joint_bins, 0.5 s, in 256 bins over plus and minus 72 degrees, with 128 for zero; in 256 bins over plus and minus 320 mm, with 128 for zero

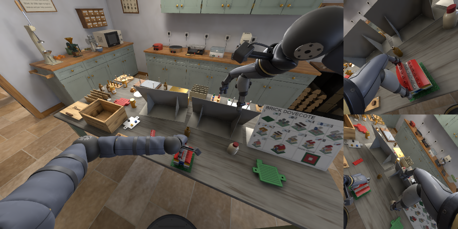R joints 127 60 -96 123 90 -82 57, 461 -204 481, -1 0 -100, 99 14 -1, 89, tips 15 -5 124, 24 99 125, 6 99 125, -10 40 66, -22 39 60. L joints 61 18 -92 103 25 -71 75, 478 -62 118, 0 -6 -100, -94 34 -2, 96, tips 15 12 123, 23 -101 126, 6 -99 125, -10 -43 56, -22 -42 51. Torso joints 795. Base. Head 0 43. Camera 134 0 711, 73 0 -68, 0 -100 0

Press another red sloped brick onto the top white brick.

128 128 128 128 128 128 128 236 128 128 128 128 128 128 128 128 128 128 128 128 128 128 128 132 129 129 132 133 124 128 254 128 129 128 128 128 128 128 126 128 128 128 129 128 128 128 129 128 128 128 128 128
